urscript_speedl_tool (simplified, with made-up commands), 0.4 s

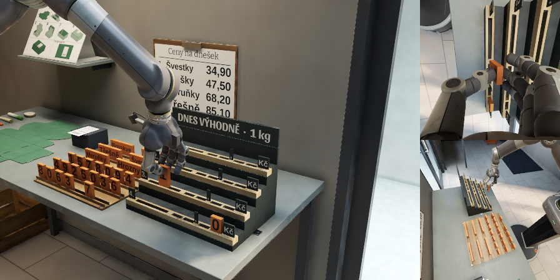R -138 481 1076, -5 96 29, 60 -20 77, 8, tips 0 -1 170, 30 37 178, 0 30 179, -30 37 178. Camera 1517, 0 34 94, 100 0 0

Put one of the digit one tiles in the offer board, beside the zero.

speedl(in_tool([-0.224, 0.025, -0.015, -0.01, 0.00, -0.01]), a=5)
rq_move(255)
set_thumb([0.000, 0.000, 0.000])
set_index([0.000, 0.000, 0.000])
set_middle([0.000, 0.000, 0.000])
set_ring([0.000, 0.000, 0.000])
